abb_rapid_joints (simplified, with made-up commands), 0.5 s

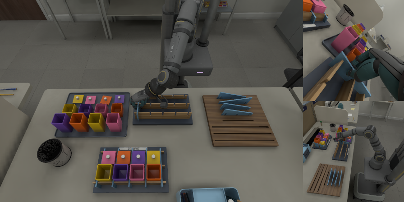R joints 10 28 -8 96 -49 52 100, 486 -249 69, -1 -11 -99, 4 -99 11, 0, tips 14 34 103, 20 45 105, 5 44 105. Torso joints 399. Base. Camera 866 -182 694, -55 -1 -83, 0 100 -1
MoveAbsJ [10.2,27.7,-8.4,95.8,-48.6,52.5,100.0], v10, fine, tool0;
g_MoveTo 0.0;
Set_thumb [13.6,33.6,103.3];
Set_index [19.6,44.5,105.1];
Set_middle [5.4,43.8,105.2];
Set_torso [399.5];
Set_base [0.0,0.0,0.0];

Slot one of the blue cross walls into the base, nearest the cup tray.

MoveAbsJ [10.0,28.7,-8.7,96.5,-49.1,51.4,101.3], v30, fine, tool0;
Set_thumb [15.4,52.0,94.3];
Set_index [17.1,33.4,100.1];
Set_middle [3.9,32.9,99.3];
Set_base [0.1,0.1,0.0];
